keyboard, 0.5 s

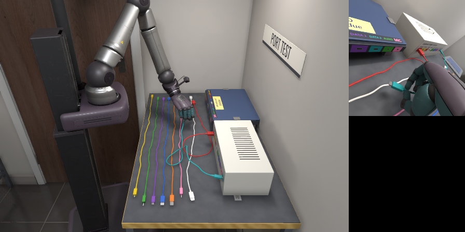R 56 674 1053, 10 99 -11, 60 -15 -79, 0, tips 17 37 106, 19 52 108, 6 43 70, -10 41 62, -21 40 57. Base. Camera 710, -1 52 85, 100 1 0

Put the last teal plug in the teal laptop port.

> d7 r12 w19 k4 e29 l1
